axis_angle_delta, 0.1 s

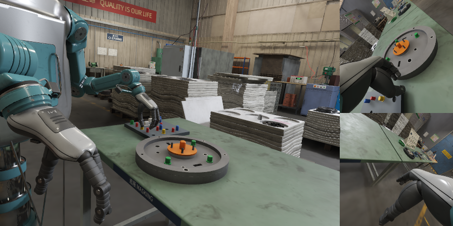R 473 -206 137, 0 0 -100, 100 0 0, 96, tips 15 -12 123, 21 106 124, 4 106 125. L 319 387 84, 0 0 -100, -100 3 0, 27, tips 16 -26 124, 23 -68 125, 6 -68 125. Base. Camera 694 -434 342, -31 93 -21, 94 34 9

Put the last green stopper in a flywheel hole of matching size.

right position: 0.0 0.0 0.0; rotation: -0.98 -0.06 -0.18 0.1
left position: -3.8 4.0 -0.1; rotation: 0.02 0.00 1.00 5.3; gripper: 2.7; thumb: 0.0 0.0 0.0; index: 0.0 0.0 0.0; middle: 0.0 0.0 0.0
base: 0.0 0.0 0.0
